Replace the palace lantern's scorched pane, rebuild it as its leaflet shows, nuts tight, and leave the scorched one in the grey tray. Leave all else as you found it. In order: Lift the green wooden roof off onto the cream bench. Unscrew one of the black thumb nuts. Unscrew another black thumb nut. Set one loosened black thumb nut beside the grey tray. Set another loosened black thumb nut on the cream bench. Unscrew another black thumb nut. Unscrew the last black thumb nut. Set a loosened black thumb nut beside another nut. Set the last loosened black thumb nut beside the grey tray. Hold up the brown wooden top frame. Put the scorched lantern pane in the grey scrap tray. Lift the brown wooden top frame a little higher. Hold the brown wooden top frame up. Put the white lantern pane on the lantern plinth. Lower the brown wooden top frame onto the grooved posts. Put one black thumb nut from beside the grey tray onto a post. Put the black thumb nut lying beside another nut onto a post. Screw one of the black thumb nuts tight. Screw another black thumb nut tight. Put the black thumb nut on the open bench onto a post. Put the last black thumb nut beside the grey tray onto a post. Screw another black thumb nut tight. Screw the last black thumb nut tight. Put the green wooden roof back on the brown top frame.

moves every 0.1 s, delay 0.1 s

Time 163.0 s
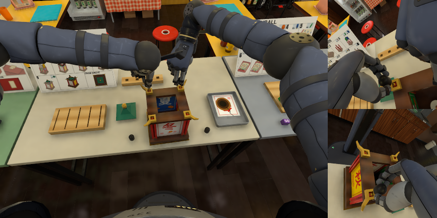C556 R517613361500600499457499410019t514531624i524564625m506564625r490543556l478542551e566556321 L485613357500600500532500405017t515471624i524439626m506438625r490458556l478459551e416544317 E500556

R500500500501500500500 L500500500
R500500500
R500500500500500500500
hold
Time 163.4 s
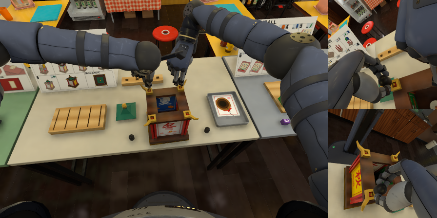C556 R517613361500600500457500410019t514531624i524564625m506564625r490543556l478542551e567556321 L485613357500600500532500405017t515471624i524439626m506438625r490458556l478459551e416544317 E500556

hold
R499499499 L499500500
hold
R500503501 L500503500
R501509503 L502509499
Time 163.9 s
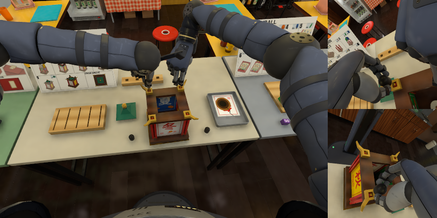C556 R517613361500600500457500410019t514531624i524564625m506564625r490543556l478542551e566556321 L484613358500600500532500405017t515471624i524439626m506438625r490458556l478459551e416545317 E500556

R501512503 L502512499
R501510502 L501510500
R500507501 L501506500
R500505500 L500505500
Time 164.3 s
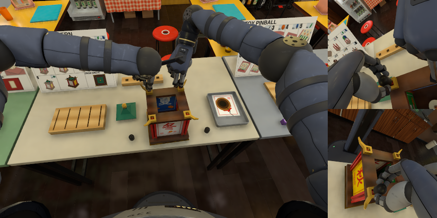C556 R518617362500600500457500410019t514531624i524564625m506564625r490543556l478542551e564559321 L485617357500600500532500405017t515471624i524439626m506438625r490458556l478459551e417547317 E500556

R500505499 L500506499
R500506499 L500506499
R500505500 L500504500
hold
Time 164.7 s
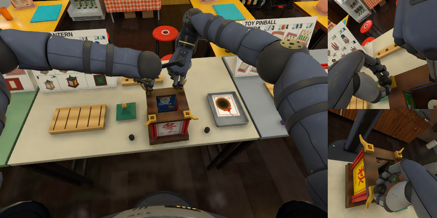C556 R518620362500600500457500410019t514531624i524564625m506564625r490543556l478542551e564560321 L485620357500600500532500405017t515471624i524439626m506438625r490458556l478459551e417549318 E500556

Lt500487496r500499500
hold
hold
hold
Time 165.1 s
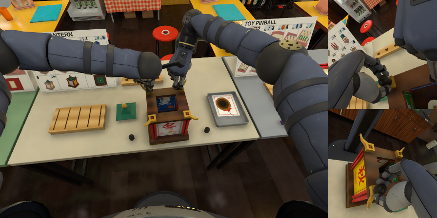C556 R518620362500600500457500410019t514531624i524564625m506564625r490543556l478542551e564560321 L485620357500600500532500405017t515470624i524439626m506438625r490457556l478459551e417549318 E500556

R500501500500523500500e527498496 L500500500499523500500e482493494
R501501500500546500500 L500501500499546500500
R502500499500553500500t501508498m500496498 L501501499500554500500e462492482
R502500499500552500500t502510498i499496499m500495498 L501500498500553500500e471488484
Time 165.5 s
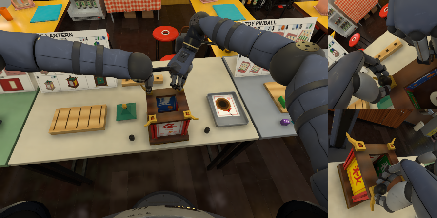C556 R518621362501600500423501437018t514531624i524563625m506564625r490543556l478542551e582560317 L485621358500600499488499401017t515470624i524439626m506438625r490457556l478459551e406547313 E500556

R502500499500544501500t502511497i499495499 L500500499500544499500e484483489
R501500500500534502500 L500500500500534499500
R500500500501530501500e522489490 L500500500500529499500
R500500499501529500500t502510497e517480492 L500500500500528499500
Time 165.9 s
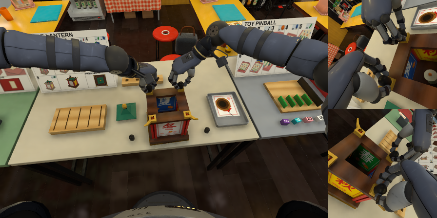C556 R518621362500600500400500494018t514531624i524563625m506564624r490543556l478542551e597557311 L486621357499600500432499426017t515470624i524439626m506438625r490457556l478459551e401540310 E500556

R501500499500527500500 L499500500500527500500
R501500499500526500500e509479495 L500500500501526500500e494523499
R501500500500526500500 L501500500500526500500e491539498
R500500499500526500500e502486498 L499500500500527500500e497539500
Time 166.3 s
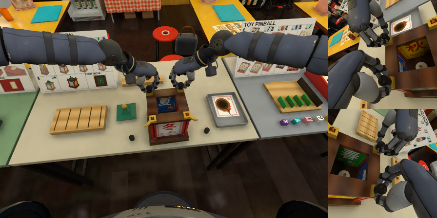C556 R518621361500600500406500535018t514531624i524564625m506564624r490543556l478542551e600547308 L486621357500600500409500459017t515470624i524439626m506438625r490457556l478459551e399548309 E500556

R500500499500526500500t502508498i499496499e496474500 L499500500500527500500e502534502
R500500499500526500500t502506499i499497499m500496499e494478501 L501500500500526500500e508531503
R500501499500526500500t502508498i499496499e500500500 L501500499500526500500
R500501499500527500500t501507498e504519500 L500500499500527500500e516517507
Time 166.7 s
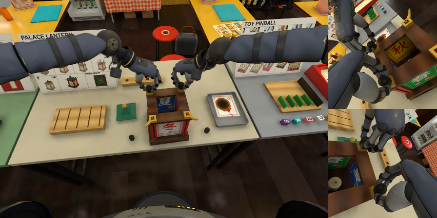C556 R518621361501600500426500568019t515531624i523564625m506564625r490543556l478542551e600542308 L486621357500600500400500498017t515470624i524439626m506438625r490457556l478459551e402561311 E500556

R500501499500535500500t502508498e502535502 L500501500500535500500
R499500500500544500500t502510498i499495499m500495499 L500501500500544501500
R500500500500551500500t502511497m500495498 L500500500500549501500
R500501500500553500500t501510497 L500501500500552501500t501489497m500505498
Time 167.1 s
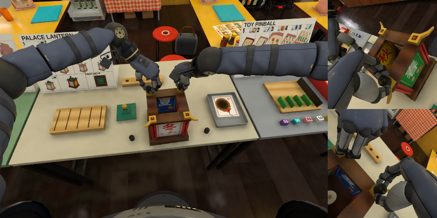C556 R518622361500600500476500597018t515531624i523564625m506564625r490543556l478542551e596554311 L485622357500600500416500554017t515470624i524439626m506438625r490457556l478459551e417566317 E500556

R499500500500539499500t500504499i500498499m500498499 L500500500500538500500t500495499i499503499m500502499
R499500499500517499500t500499500i500501500m500501500 L500500499500516501500t500501500i500499500m500499500
R500500499500488499500t500498500i500502500m500502500 L499500500501488501500t500502500i500498500m500498500e486496498
R500500499499462499500t500497500i500503500m500503500 L500500500501462501500t500503500i500497500m500497500
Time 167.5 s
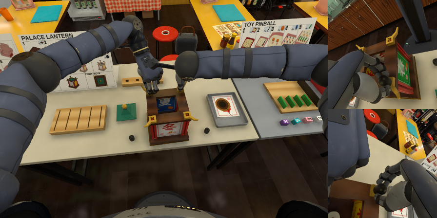C556 R517621361500600500517500599020t514530624i524565625m506565625r490543556l478542551e591556313 L486621356500600500444501583019t515472624i524438626m506437625r490457556l478459551e425565319 E500556

R501500499499452500500t500496500i500504500m500504500 L499500499500452501500t500503500i500496500m500496500
R500500499500453501500t500493500i500507500m500506500r500499502l500499501e525489485 L500500499500453500500t500508500i500489500m500491500r500502502l500501502e455498482
R500500499500457501500t500494500r500498506l501498505 L500499500500457499500t500505500i500491500r500501504l500501503
R500499500500462500500t500495500m500504500r500499505l500499504 L499499500501462499500r500503505l500501503
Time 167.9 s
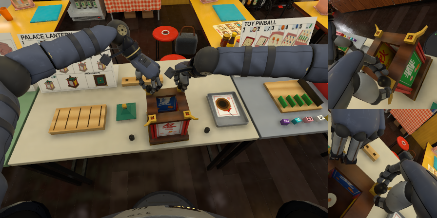C556 R518621360501600499452501587031t515524624i524571625m506570625r490542557l478541551e602551308 L485621357499600500404499529032t515477624i524430626m506430625r490458557l478459552e406563312 E500556

R500499501500467501500r500499503l500499503e503491498 L499500500501467499500r500501506l501501505e477486489
R500499501500469501500r500500502l501498503 L500500500500470499500
R500499502500470501500r500500502l501498503 L500499500500469500500r500499503l500500503
R500500501500469501500r500500502e498526501 L500500500500468500500r500500502l500500502e490478495
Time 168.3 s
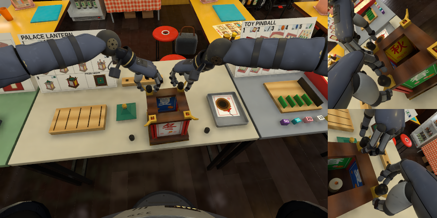C556 R517621361501600500415501553037t514521624i524573625m506573625r490541562l479539556e602551307 L485621357499600500402499479037t515479624i524427626m506427625r490460564l479460557e398557308 E500556

R500499500501468500500r500500502l500500502e495536501 L501500499500469499500r500500502e493484498
R501500500500467500500r500500502e489537503 L501500498500468500500e495503496
R501500500500465500500r500500502e481531507 L501500499500465500500l500501501e498521497
R500501499500463500500l500501501 L500500501500463500500e503532499
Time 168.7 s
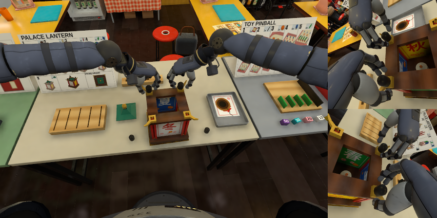C556 R517621361500600500400500506037t514521624i524573625m506573625r490541564l479538559e597566309 L485621356499600499424499435037t515479624i524427626m506427625r490460566l479461559e396558307 E500556

R499500500500460500500r500499501 L500499502501460500500e510538501
R500500501500453500500r500499501 L500499501501453500500
R500500501500447500500t501500500 L500500501500447500500t500499500i500502500m500501500
R500500500500445499500t501505500i500498500m500498500r500500499 L500500501500445500500t501495499i499504499m500503499r500500499l501499499
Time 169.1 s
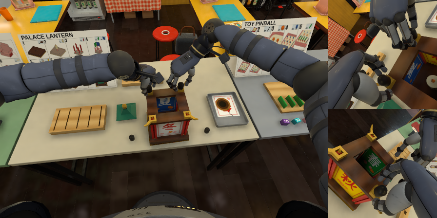C556 R518621361499600500418499443037t514521624i524573625m506573625r490540566l478539560e579568317 L485621357500600500480500402037t515479624i524427626m506427625r490460566l478461560e404570310 E500556

R500499501500454499500i500495500m500495500r499500500 L500500500500453501500t500495500i500507500m500506500r500501500l501500500
R499498502500476499500t500511500i500489500m500489500r500500501 L500500500500475501500t500489500i500512500m500512500r500500501
Rt500510500i500488500m500489500r500500501 Lm500511500r500500501
R501499501t500501500i500500499m500501500 L500500500t500495501i500506500m500505500
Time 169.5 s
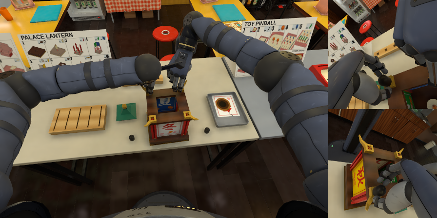C556 R517621361499600499458499409023t515528624i524566625m506566625r490540566l478539560e565566320 L485621357501600500533500406021t515472624i524436626m506435625r490460566l479461560e414574313 E500556

R501499500501501499500t500502498i500502499m500503499r500500498l501500499 L500500500499501501500t500499499i499502499m500500499
R500500500t501508497i499500499m500501498r500500497l501500497 Lt501493498i499503499m500502499r500500498l500499499
R500500501500509500500t501509497i499497499m500497498r500500497e510498499 L500501500500510500500t501488496i499506498m500505498r500500497l500500497
R500500500500530500500t501510498i499496499m500496499r500500497l501500497 L500500499500531500500t501487496m500506498e473490491
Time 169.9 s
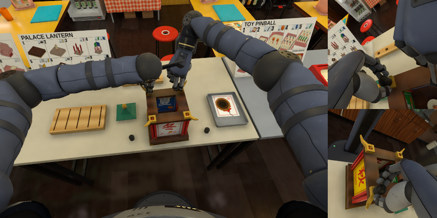C556 R517621361500600500456500410020t515531623i523565625m506566624r490540564l479539558e566565320 L485621357500600500530500405019t515471624i524437626m506436625r490460565l479461559e413573313 E500556

R500500499501548500500i500495499m500496500r500500497l501500498 L500500499500547500500t501487497i499508498m500507498r500500497l501500497
R500499499501554500500r500500497l500500498 L500500499500553500500r500500497l501499497
R500499499500552501500m500496499r500500497l500500498e552502480 L500500499500552500500e469486485
R500500500500546501500t502510498i499495499m500495499r500500497l500500498 L499500499500546499500r500500497l500500498e481482491
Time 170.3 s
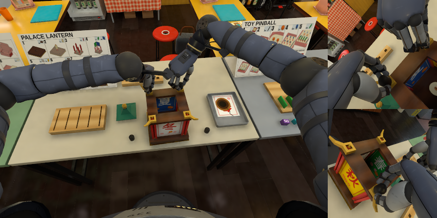C556 R517620361501600500409501459019t515531623i524564625m506565624r490540561l479539555e589568313 L485621357499600499462499407018t516471624i524438626m507437625r490460562l479460555e398567307 E500556

R500500500500541501500l500501498 L499500500500541499500t500487496r500500497l500500498
R499499500500538501500e527487487 L499500500500538499500
R500500500500537500500t502511497i499494499m500495498r500501498l500501498 L499500500500536499500r500499497l500499498
R500500500501536500500 L499500501500536499500
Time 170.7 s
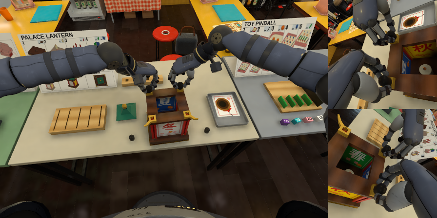C556 R517620361501600500402501520018t515531624i524564625m506565625r490540558l479540553e601562307 L485621357499600500415499447018t516471624i524438626m507438625r491460559l479460553e396564306 E500556

R500500499500536501500e510493494 L500500501500536500500
R500500499500536501500r499501499l500501499e506508494 L501500500500536500500r499499499l500499499e516503510
R500500499500536500500e500523496 L501500500500536500500
R500500500500540500500e493533498 L500500500500540500500
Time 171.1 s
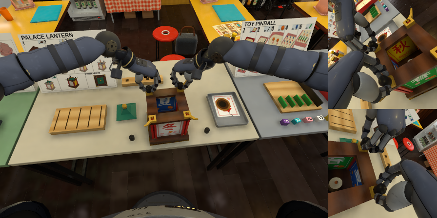C556 R518621361500600500423500563018t515531624i524564625m506564624r490541557l478541551e604562305 L485621357500600500400500492018t516471624i524438626m507438625r490459557l479459552e400565309 E500556

R500500501500548500500t503511497r500502499e483531504 L500500500500548500500t499489497i499506498m500505498r500498499
R500500501500553499500 L500500500500553500500t499488497
R500500501500554499500 L500500500500554501500i499507498m499506498
R500499500500542499500 L500500500500542501500t500487496e544494513
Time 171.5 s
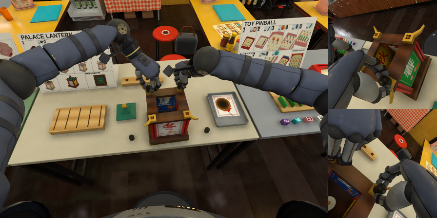C556 R517620361499600500491500600018t515531624i524564625m507564624r490543556l478542551e594575308 L485620357501600500425501566018t515471624i524439626m507437626r490457556l478459551e422567318 E500556

R500499499500521499500 L500500500500520501500
Lt500489497i499505498m500505498
Lt499491498m500504498
hold
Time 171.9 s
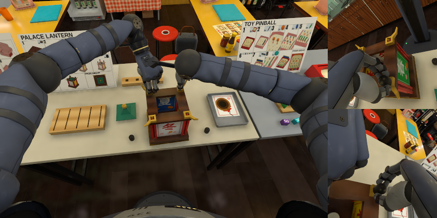C556 R517621361499600500520500598018t515531624i524564625m507564624r490543556l478542551e590577310 L485621357500600499446501584017t515471624i524439626m506438626r490457556l478459551e427566319 E500556

Rt502510497 Lt499491498i499504499
R500499500500501500500t501505499i499498500m500498500 L500499500500501500500t500496499i500502500m500502500
Rt500499500i500501500m500501500 Lt501500500i500499500m500500501
R500500499500485500500t500498500i500502500m500502500 L500500500501485500500t500502500i500498500m500498500
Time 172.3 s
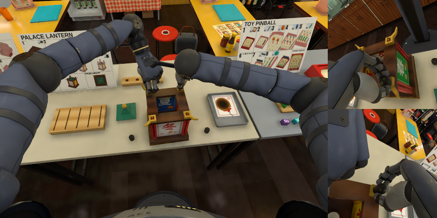C556 R518620361500600500521500598019t515531624i524564626m507565625r490543556l478542551e589577310 L485621357500600499447500585019t515471624i525438626m506437626r490457556l478459551e428566319 E500556

R500500499499462500500t500497500i500503500m500503500 L500500500501462500500t500503500i500497500m500497500e460503489
R500500499500451500500t500496500i500504500m500504500 L499500499500451500500t500504500i500496500m500496500
R499499499500450500500t500493500i500507500m500507500r500499502l500499501e528483488 L499500499500450499500t500507500i500490500m500491500r500501502l500501502
R500500500500453500500t500493500m500505500r500498506l501498505 L499500499500453499500t500505500r500502506l500502505
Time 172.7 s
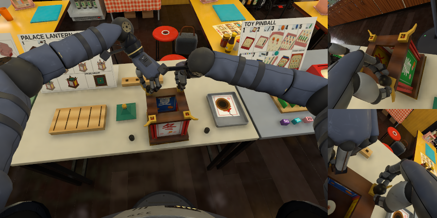C556 R517621361501600499465501594027t515527624i524568626m507569625r490543556l478542551e601572305 L485621357499600500410499544026t515475624i525434626m506433626r490457556l478459551e409567313 E500556

R501500501500457501500r500499504l500499504 L499499499500457499500i499494500r500501504l500501504e466489484
R502500500500460501500r500498504l501498504 L501500500500460499500r500503504e474480488
R502499501500463501500r500499505l500499504 L501499500500462499500r500502504l500500502
R501499501500465502500l501499504 L500500499500464499500
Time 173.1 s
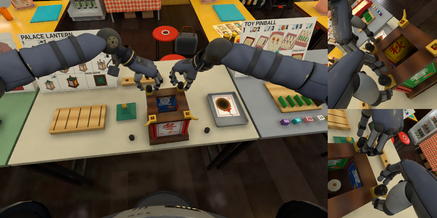C556 R518620361501600500416501554037t515521624i524573626m507573625r490540561l478539556e603569305 L485621357499600500402499480037t515479624i524427626m506426626r490460561l478460555e398560308 E500556

R500500500500465501500r500501503l500501503 L500500499500466499500e492494495
R499500500500464500500r500500502l500500501 L501500499500466500500r500500502l501500502e496510496
R499500500500462500500l500500501 L500500499500462500500e500527496
R499501500500460500500 L499500501500459500500r500499501e506538497
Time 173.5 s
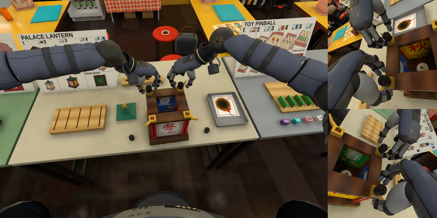C556 R517620361500600500400500502037t515521624i524573626m507573625r490540566l478539559e595571309 L485621357499600499426499433038t515479624i524427626m506426626r490461565l479460558e396564306 E500556

R500500501500456500500 L499499501501455500500r500499501l500500501e517538502
R501500500500450500500t500501500i500498500m500499500 L500500501500449500500t500498500i500503500m501503500l500501501
R500500500500446499500t500503500 L500500501500446500500t500497499m501502499
R500500500500446499500t500501500m500500501 L501500501500446501500t500499500i500502500
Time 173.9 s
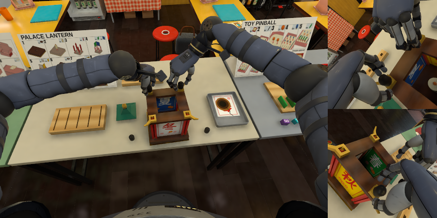C556 R517620361499600500423499436036t515521624i524572626m507572625r490540566l478539560e575569317 L485620357501600500489500401036t515479624i524428626m506428626r490460566l479461559e406577309 E500556

R500500500500462499500t500508500i500491500m500492500e457489509 L500500500500462501500t500492500i500509500m500509500
R501500501500485499500t500511500i500488500m500488500 L500500499500484501500t500490500i500511499m500512500
Rt500508500i500494500m500491500 Lt500489500i500507499
Rt500501499i499500499m500501499r500500499l500500499 Lt500499500i500505500
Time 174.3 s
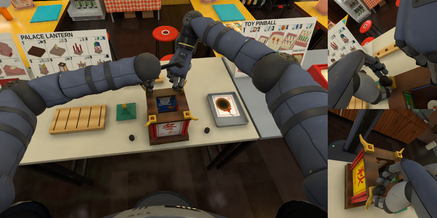C556 R518621361499600499458499409020t515528625i524563626m507564625r490540566l478539560e564567320 L485621357501600501533500406020t515472624i524437626m507437626r490460566l479461559e415580312 E500556

Rt501506497i499500498m500501498r500500497l501501498 L500500500499501501500t500497499i499502500m499501499r500500499
R499501500500502499500t501509497i499497498m499499498l501500497 L500500500499502501500t501492497i499505499m499503498r500500497l500499498
R499501500501518500500r500500497l501501497 L500501500500518500500t501486496i499505498m499504498l501500497
R500500500501539500500i499494499m500496499r500500497e545508491 L500500499500539500500i499506498r500500497l501499497e466489488
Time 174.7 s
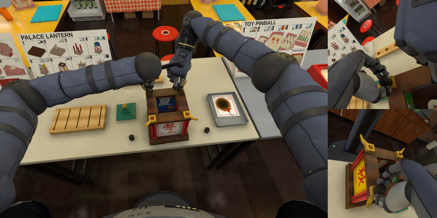C556 R517621361500600500454500411020t516530623i523564625m506565624r490540563l479539557e568568319 L485621357500600500528500404018t515471624i524438626m506438625r490460564l479461558e412579311 E500556

R501499499500550500500r500500497l501500498 L500500498500550500500t501487497i499508498m500506498r500500497l501499498
R501500499500553500500t501508498m500496499r500500497l500500498 L500500499500554500500r500500497l500500498
R500500500500551501500r500500497l500500498e551504479 L499499500500551499500t500488497r500500497l500500498e473482488
R500499500500546501500t502510498i500495499m500495499l500500498 L499500500500545499500r500500497l500500498
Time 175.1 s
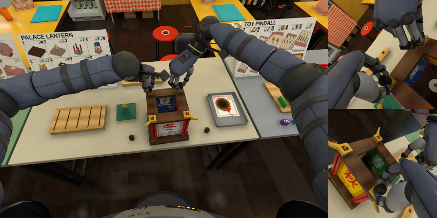C556 R517621362501600500406501466019t514530623i523563625m506564624r490540560l479540554e590571312 L485621357499600499455499411017t516470624i524438626m506438625r490460561l479460555e398572305 E500556

R501499500501542501500r500501498l500501498 L499500500500542499500
R500500500501540501500i499494499l500501498 L500500500500540499500r500499497l500499498
R500500499500539501500 L500500501500539499500
R500500499500539500500t503510497r499501499l500501499 L499500501500539499500
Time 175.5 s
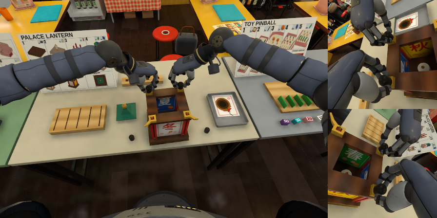C556 R517621362500600500404500530018t514530624i524563625m507564625r491541558l479541552e602569305 L485621357499600500411499455017t516470624i524438626m506438625r491459558l479460553e397569305 E500556

R499500500500539500500e507508493 L499500500500539500500t500487496r499499499l500499499
R499500500500540500500e498525494 L500500500500540500500
R501500500500543500500m499495498r500501499 L501500500500543500500
R501500500500547500500 L500500500500546500500r500498499
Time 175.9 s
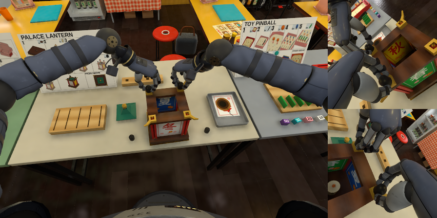C556 R517621361500600500438500579018t514530624i524563625m506564625r490541557l478541551e603575303 L485621357500600500401500514017t516470624i524438626m506438625r490458557l478458552e407572311 E500556

R500500501500550499500 L500500500500549501500e545494521
R499500501500553499500 L500500500501552501500e550487521
R499499500500544499500t502506499i500497499m500497499 L500499500500544500500t500493498i499504499m500503499
R500499499500524499500t500501500i500499500m500499500 L500499500500524501500t500499500i500501500m500501500r500501500
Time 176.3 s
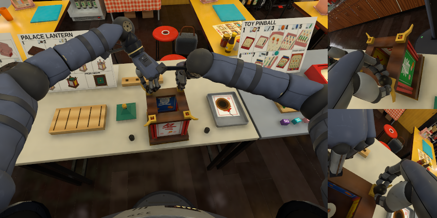C556 R517621361499600500508500600018t514530624i524563625m506563624r490542556l478542551e590580308 L485621357501600500437501578017t516470624i524438626m506438625r490457556l478458551e426568318 E500556

R501500499499498499500t500499500i500501500m500502500 L500500500501497501500t500501500i500499500m500499500
R500500499499469499500t500498500i500503500m500503500 L499500500501469501500t500502500i500497500m500497500e468503491
R500500499500452499500t500497500i500504500m500504500 L498500500500452501500t500503500i500496500m500496500
R500500499500448500500t500493500i500509500m500507500r500499502l500499501 L499500500500447500500t500507500i500491500m500492500r500501502l500501501e449502480
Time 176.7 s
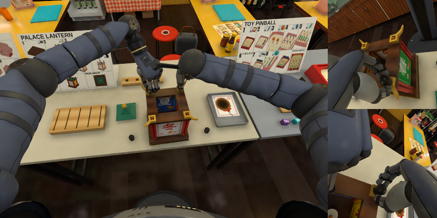C556 R517621361500600500489500599023t514528624i524565625m506566625r490542556l478542551e597578306 L485621357499600500423499564022t515473624i524436626m506436626r490458556l478458551e416570315 E500556

R500500499499449501500r500500504e522482492 L500500500501449499500t500507500i500491499m500490499r500501504l501502503
R501500500499454501500t501495500i500505500r500499503l500498505 L500499499500454499500t500505500m500493500l501503504
R501499501500458501500m501502501r500499506l500499504 L500499499500458499500m500497500r500501507l501501505
R501499501500460501500 L500499500501459499500r500501505
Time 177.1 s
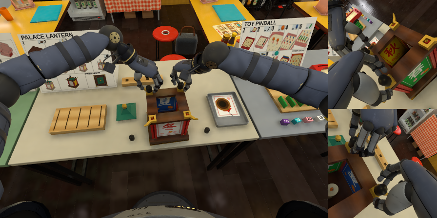C556 R517621361501600499425501566036t514522624i524573626m506572625r490541560l478540554e603572303 L485621357499600499400499496038t515479624i524427625m506426625r490459560l479461555e400568308 E500556

R500499501500460501500r500499504l501500502 L501500499501461499500r500500504l500500503
R499500500500460501500r500500502 L501500499500461499500i500501500r500500502e492505493
R500501500500459500500r500500502l501500502 L501500499500459500500r500500502l500500502e499525493
R500500500500456500500l500500502 L500500500500456500500e508539494
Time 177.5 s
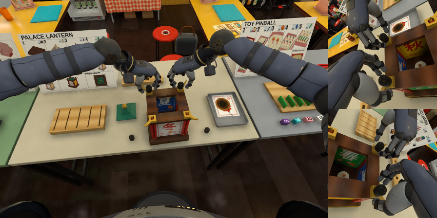C556 R517621361500600500401500511037t515521624i524573626m507573626r490540565l479539557e597573308 L485621357499600500420499439038t515480624i524427625m506426625r490460565l479461558e396571304 E500556

R499499501500453500500 L499499501500453500500e517533500
R499500501500449500500 L499500501500449500500
R500500500500446500500t500501500i500498499m500498499l500500501 L500500501500446500500t500498500m500501500
R500500500500445499500t501506499i500496499m500496499r500500499l501500500 L501500500500445500500t500494499i500502500m500503499r500500499l500500499
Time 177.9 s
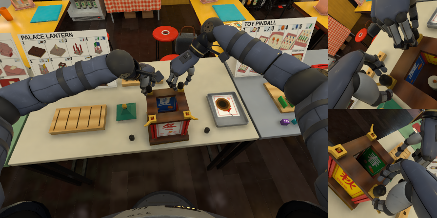C556 R517621362499600500419500441037t515521624i524573626m507573626r490540566l478539559e577571317 L485621357501600500482500402038t515480624i524427625m506426625r490460566l479461559e406583306 E500556

R501500500500456499500t500506500i500493500m500493500r500500501l501500501 L501500500500455501500t500493500i500506500m500507500r499500500l501500500
R501500500500479499500t500511500i500490500m500489500r500500501 L501501499500477502500t500489500i500511500m500512500
Rt500509501i500490501 Lt500490500i500511500m500511500l500500501
R501500499t500502501i500495500m500495500 L500500499499500501500t500498500i500501500m500501500
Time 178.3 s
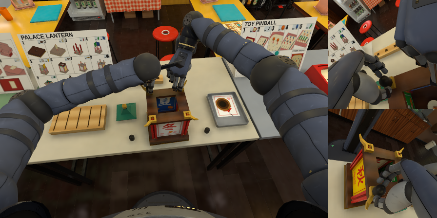C556 R517621361499600500458499409024t515527624i524566625m507566625r490540566l479539560e564569319 L485621357501600501533500406025t515473624i524433625m506433625r490460566l479461559e417586309 E500556

Rt500501499i499500499m500499499r500500499 Lt500495498i499500499m500499498r501500498l500500498
R500501500500501499500t501507497i499499498m499498498r500500498l500500498 L499501500500501500500t501489496i499502498m500501497r501500497
R500501500500511499500t501513496i499497499m499496498r500500497e513500499 L500500500500512500500t501490497m500503498e489494498
R500500500500532500500i499495499m500495498r500500497l500500497 L500500500500533500500t501490498i499506499m500506499r500500497l501499497
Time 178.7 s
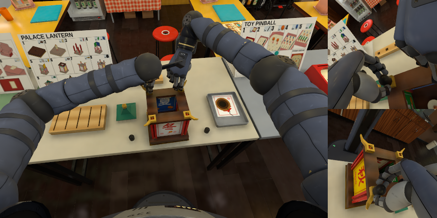C556 R517621361500600500455500411020t515529624i524564625m506563625r490540565l479539559e566569319 L485621357500600500530500405019t515469623i524435625m506435624r490460564l479461558e415585309 E500556

R501500500500548500500i499494499m500494498r500500497 L500500499500548500500i499507499r500500497
R501500499500554500500t502511497i499493498m500493498r500500497l501500498e558511480 L500499498500553500500t499491498
R500500499501553501500r500500497l501501498 L500500499500553500500t499490497r500500497l500500498
R500500500501550501500r500500497l501501498 L500500500500551500500l500500498e477474495
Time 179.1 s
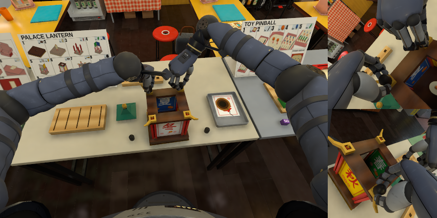C556 R517621362501600500412501452018t514530624i524563625m506563625r490540562l479540556e583572314 L485621357499600499470499405018t516469624i524436625m506437625r490460561l479460555e402581305 E500556

R500499500500548501500t502512497m500494498r500500497l500500498 L500500500500548499500e484463502
R500500500500544501500l500500498 L499500501500543499500r500499497l500499498e494470505
R500500500501540501500r500501497l500500498 L499499501500539499500
R500500499501539500500e513503490 L500499500500539499500
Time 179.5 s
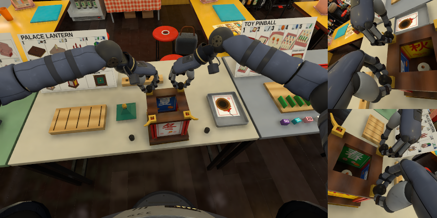C556 R517621361501600500405501530018t514529624i524563625m506562625r490540559l479540553e602572305 L485621357499600500411499455018t516469624i524436625m506437625r491459558l479459553e396568306 E500556

R500500499500541500500l500501498e504521490 L500500500500541499500r499499499l500499499
R500500500500543500500e496526493 L500500501500543500500
R500500500500545500500r499501499 L500500500500546500500
R500500500500548500500 L501500500500548500500t499490497r500498499
